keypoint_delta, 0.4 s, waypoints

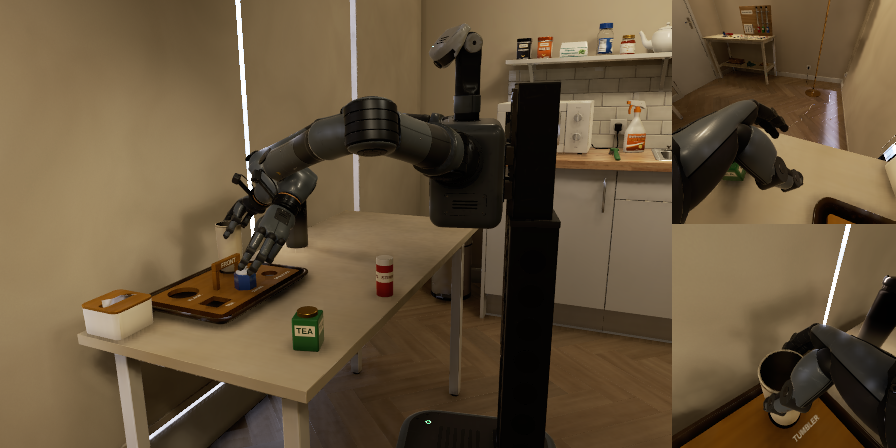R -320 375 1519, -60 80 -8, -18 -3 98, 62, tips 17 4 124, 27 81 125, 6 83 125, -14 42 57. L -199 346 1119, -57 82 -9, -16 0 99, 66, tips 16 -5 123, 27 -88 125, 6 -88 124, -13 -40 67. Base. Camera 1269, -1 24 97, 100 3 0

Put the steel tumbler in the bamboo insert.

R500506499496498515503500487t502525499i499489499m500487498r500500500 L500500500500499505502499496t500500500i500500499m500500500r500500500 B500500500
